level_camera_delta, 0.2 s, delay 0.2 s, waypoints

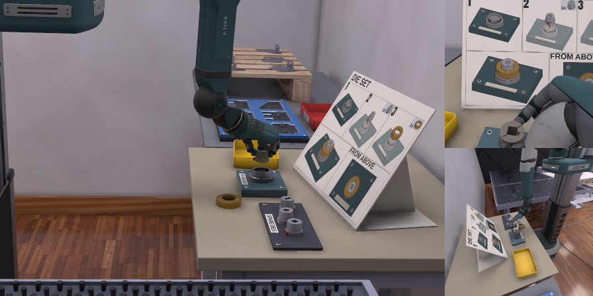R 118 509 1640, 8 78 62, 99 0 -12, 13, tips 15 26 124, 15 66 125, 6 44 64. Camera 600, 1 29 96, 100 -4 0

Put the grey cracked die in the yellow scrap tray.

R500500600500492500487t501513497i503488496m500501499
